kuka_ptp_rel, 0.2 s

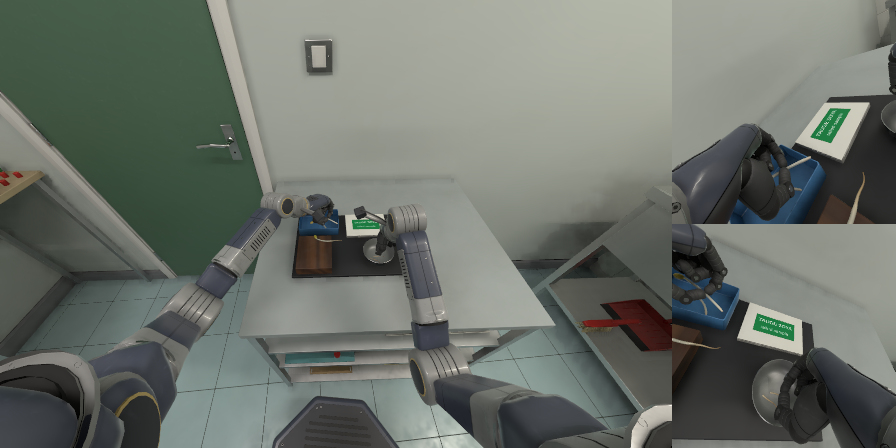R joints -11 32 -3 88 -4 -92 29, 552 -94 54, -13 18 -97, 96 -23 -17, 0, tips 17 39 106, 19 51 107, 7 44 67, -10 41 60, -22 40 55. L joints 23 50 -50 64 52 -47 -9, 673 75 60, 16 -25 -95, -86 44 -26, 0, tips 18 -38 106, 19 -52 108, 7 -44 67, -10 -41 60, -22 -40 54. Torso joints 572. Base. Camera 115 6 615, 69 5 -72, 7 -100 0

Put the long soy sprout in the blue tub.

R: PTP_REL {A1 -0.16, A2 -0.59, A3 -0.12, A4 0.82, A5 -0.63, A6 0.48, A7 0.59}
L: PTP_REL {A1 -0.50, A2 3.01, A3 1.79, A4 -6.64, A5 7.00, A6 -0.39, A7 -8.55}
L: SET_index({index_x 0.5, index_y 1.1, index_z 0.2})
L: SET_ring({ring_x 0.1, ring_y -1.0, ring_z -1.5})
